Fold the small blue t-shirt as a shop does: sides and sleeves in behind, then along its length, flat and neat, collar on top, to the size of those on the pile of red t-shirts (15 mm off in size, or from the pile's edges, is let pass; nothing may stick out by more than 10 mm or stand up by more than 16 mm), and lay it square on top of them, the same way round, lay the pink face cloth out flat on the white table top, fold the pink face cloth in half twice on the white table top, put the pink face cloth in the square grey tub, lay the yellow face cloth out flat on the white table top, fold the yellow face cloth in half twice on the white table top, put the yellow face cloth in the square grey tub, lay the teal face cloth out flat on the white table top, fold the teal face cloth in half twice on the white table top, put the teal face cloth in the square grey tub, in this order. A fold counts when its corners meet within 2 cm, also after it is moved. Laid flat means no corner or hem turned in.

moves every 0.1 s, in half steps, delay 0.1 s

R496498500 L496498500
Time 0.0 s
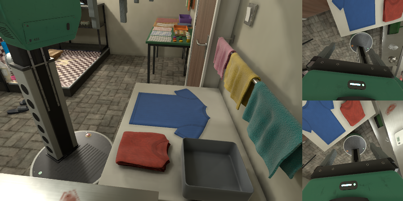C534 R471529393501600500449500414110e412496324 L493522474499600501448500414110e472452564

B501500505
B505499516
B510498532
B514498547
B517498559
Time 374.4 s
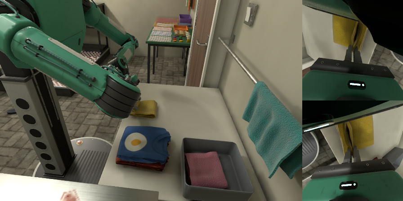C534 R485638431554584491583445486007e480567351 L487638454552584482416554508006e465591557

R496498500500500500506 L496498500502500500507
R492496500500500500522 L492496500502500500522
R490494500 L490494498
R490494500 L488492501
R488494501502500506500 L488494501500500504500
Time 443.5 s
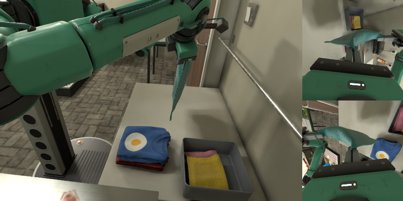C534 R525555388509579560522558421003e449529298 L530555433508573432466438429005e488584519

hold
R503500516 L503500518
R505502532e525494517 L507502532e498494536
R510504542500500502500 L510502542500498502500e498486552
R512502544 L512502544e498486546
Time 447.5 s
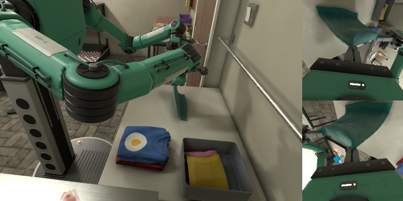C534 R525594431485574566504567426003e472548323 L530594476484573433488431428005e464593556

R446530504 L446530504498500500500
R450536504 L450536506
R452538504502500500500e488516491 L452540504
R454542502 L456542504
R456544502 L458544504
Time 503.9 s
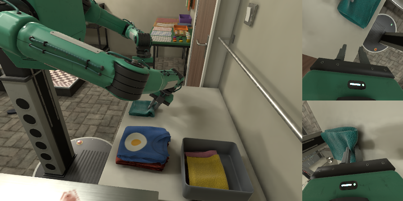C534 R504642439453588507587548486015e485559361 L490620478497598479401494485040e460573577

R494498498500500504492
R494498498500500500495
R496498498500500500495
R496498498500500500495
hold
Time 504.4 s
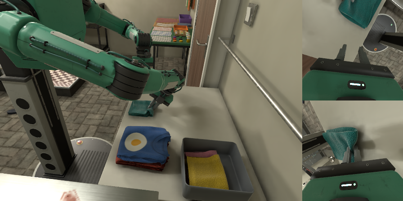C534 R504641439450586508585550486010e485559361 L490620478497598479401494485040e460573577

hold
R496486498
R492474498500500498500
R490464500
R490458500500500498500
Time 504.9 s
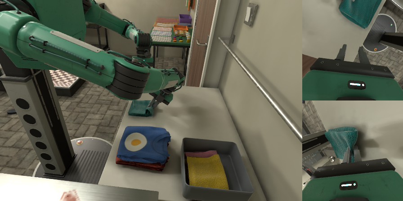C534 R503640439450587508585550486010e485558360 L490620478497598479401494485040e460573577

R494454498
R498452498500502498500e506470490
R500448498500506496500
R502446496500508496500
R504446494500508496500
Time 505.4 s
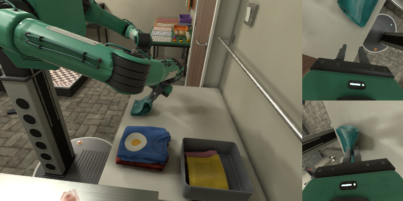C534 R502627439453588508587547485010e487551356 L490620478497598479401494485040e460573577

R506448490498510496500
R508450490498512496500
R509454488500514496500e499470480
R513458485500516496500
R519462481498518496500
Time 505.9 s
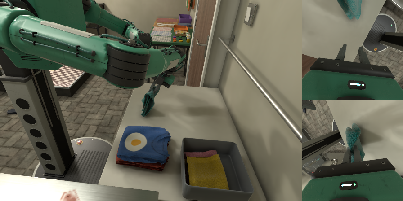C534 R504615437457590511587544477010e486543350 L490620478497598479401494485040e460573577

R523466479498518498500
R525470479500516498500
R523474479500514498500
R521478479500512498500
R511488487498508498500
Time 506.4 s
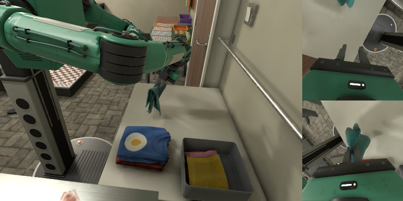C534 R510606432462591517583541463010e485538344 L490620478497598479401494485040e460573577

hold
hold
R498498498
hold
hold
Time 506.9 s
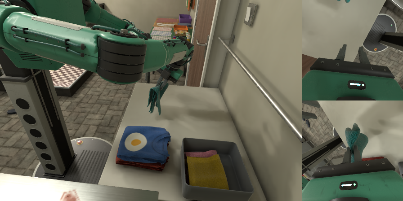C534 R512605431463591517582540460010e484537343 L490620478497598479401494485040e460573577

hold
hold
hold
hold
hold
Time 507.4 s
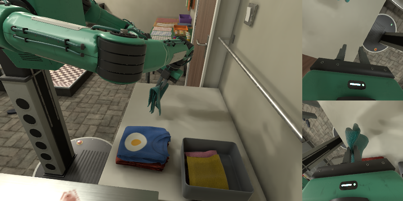C534 R512604431463591517582540460010e484537343 L490620478497598479401494485040e460573577

hold
hold
hold
R512498491500510500500
R527496485500518500500
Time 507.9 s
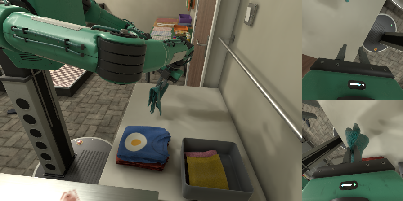C534 R512604431463591517582540460010e484537343 L490620478497598479401494485040e460573577

R535496478500522500500e496500490
R537498478500524500500e496496490
R539498476500526500500e496498490
R541496474500528500500e498500492
R543496472500530500500
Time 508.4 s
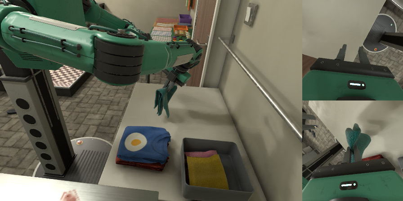C534 R521604426467591524573541445010e483537340 L490620478497598479401494485040e460573577

R543498472500530498500
R543498472500530498500
R541498470500530500500
R543498468500532500500
R543500468500532500500e496498492
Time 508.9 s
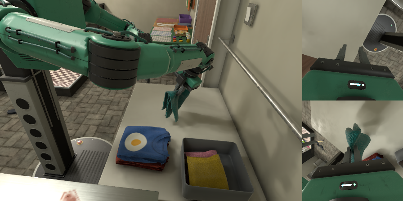C534 R532604420474591531558541429010e481537336 L490620478497598479401494485040e460573577

R545500468500532500500
R545500466500532500500
R543500466500532500500
R541500466498532498500
R538502464498532498500
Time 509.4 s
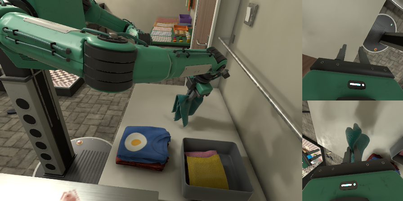C534 R545604410485591538533541415010e480537334 L490620478497598479401494485040e460573577

R536502462500530500500 L498498500
R532502461500530500500e498500494
R526502461500530500500e498496492
R520502457500526500500
R516504453500520500500
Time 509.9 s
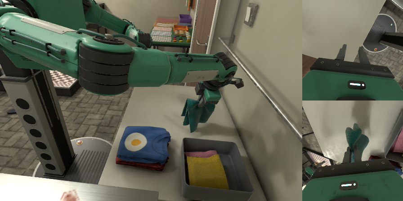C534 R555605401496591540509541409010e478537331 L490620478497598479401494485040e460573577

R514508451500518500500
R512508449500518500500
R508508450500516500500
R504506452500514500500
R500504460
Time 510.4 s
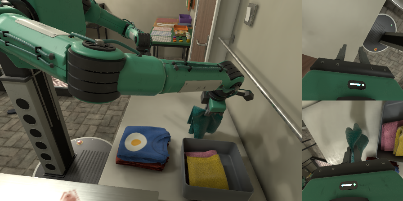C534 R559607389502591541495541409010e475538325 L490620478497598479401494485040e460573577

R497504468e494498492
R495504472
R495504472
R495508470
R494508466
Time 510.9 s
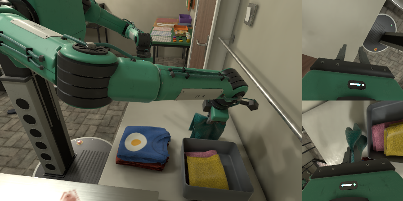C534 R559609379504591541491541409010e472538322 L490620478497598479401494485040e460572577

R494508466
R494508466498502500500
R492510464
R492510464
R494510464496500500500
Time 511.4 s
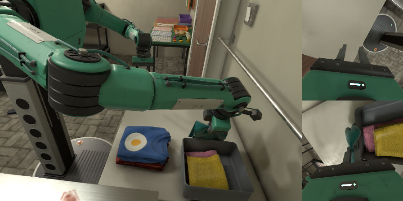C534 R558612370504592540490540409010e469540318 L490620478497598479401494485040e460572577

R494510466494500500500
R494512464e502500500
R494512464496502500500
R494510466492502500500
R495512468490500502500
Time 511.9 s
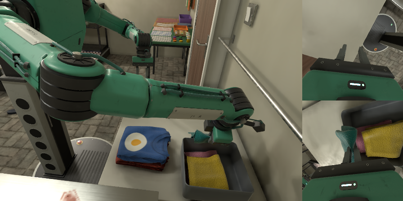C534 R557616361504593537490537408010e467540316 L490620478497598479401494485040e460572577

R495510470488500503500
R495510472488500501500
R495508474488500501500
R495508476488500501500
R495504486
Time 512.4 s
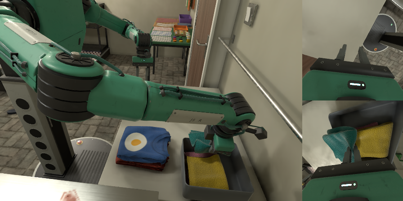C534 R556619354503596529490530405010e467540315 L490620478497598479401494485040e460572577

hold
R498498500
hold
hold
hold
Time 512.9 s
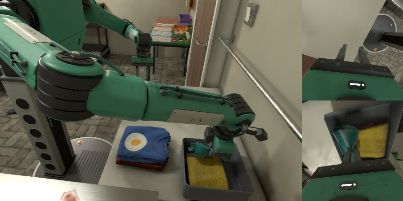C534 R556620351502597526490526404010e467540316 L490620478497598479401494485040e460572577

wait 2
R498498492494500500500
R497498484486500501500
R495500478482500503500
R495502478480500503500
R495504478476500501500
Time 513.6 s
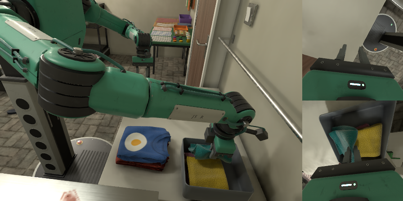C534 R555620348501599517490517402010e468539316 L490620478497598479401494485040e460572577

R495504478474500501500e517484517
R495506480474500503500e517488521
R497508484476500503500e519490525
R497510488476500503500
R496512490474500503500
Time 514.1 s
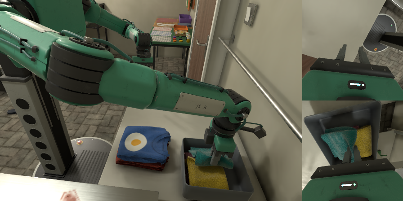C534 R555622343499600496489496401009e471535319 L490620478497598479401494485040e460572577

R496512494476500501500
R498512494478500501500
R498512496480498501500
R498510498484500501500
R498506500490500500500
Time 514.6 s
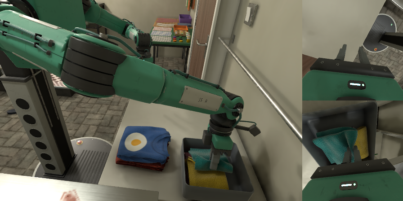C534 R555626341498598478490478403009e475535325 L490620478497598479401494485040e460572577

hold
hold
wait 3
R496498500
hold
R496498500
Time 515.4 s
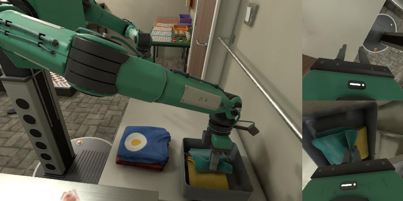C534 R555627341497597474490474404009e476535327 L490620478497598479401494485040e460572577

hold
hold
R498496494510500500511
R497496488520500499523
R495496484526500499500
R495500486530500497515
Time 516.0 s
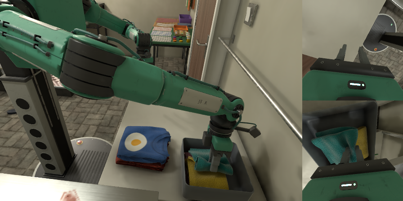C534 R555626340498598481490481402031e474536324 L490620478497598479401494485040e460572577

R495500484534500496500
R495498482532500497500
R495492484522500497500e483506483
R497482486514502497500
R497474486
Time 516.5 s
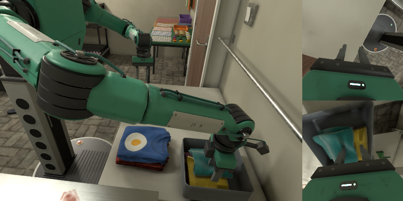C534 R554626336500600507490507401046e467539316 L490620478497598479401494485040e460572577

R497472484502500500500
R497468488
R496466492498500500500
R492462502496500500500
R490462508494500500500
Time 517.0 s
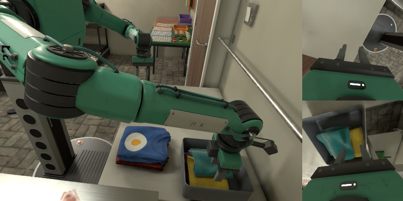C534 R554619333501600510490510401046e465536313 L490620478497598479401494485040e460572577

R489470515494500500500
R489482517
R491486522496500500500
R491488528496500500500
R490490535496500500500e511488512 Le502502498
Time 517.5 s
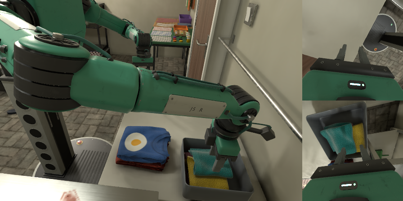C534 R552613336501600505489505401046e464532311 L490620478497598479401494485040e460572577

R490490537496500502500
R490490541
R490494542498500500500
R492496542496500500500
R492496542496500500495
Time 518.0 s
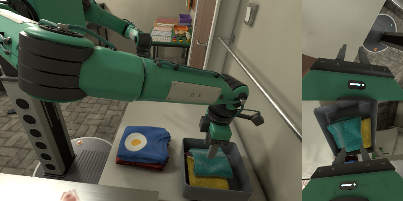C534 R550611345500600502490502401046e466529313 L490620478497598479401494485040e460573577

R492496540
R492496536
R495496520
R496498508e508496508
R498498500
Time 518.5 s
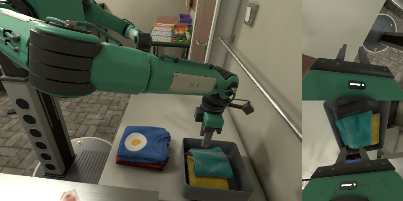C534 R548611355500600500489500401041e468529315 L490620478497598479401494485040e460573577

hold
R496500500498500500492
R494506504492500500500
R492514508484500501485
R488520511478500503500
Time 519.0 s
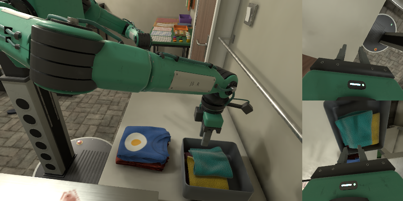C534 R548611356500600499489499401033e469528316 L490620478497598479401494485040e460572577

R487524513472498503489
R487526515470498503500
R487526515472500501492
R487522513476500501500
R488518511480500503500e524504537
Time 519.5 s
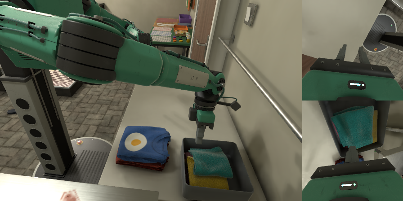C534 R545618359497597475490475404000e475528325 L490620478497598479401494485040e460572577

Re517502525
R498502502496500500500
R498498498
hold
hold
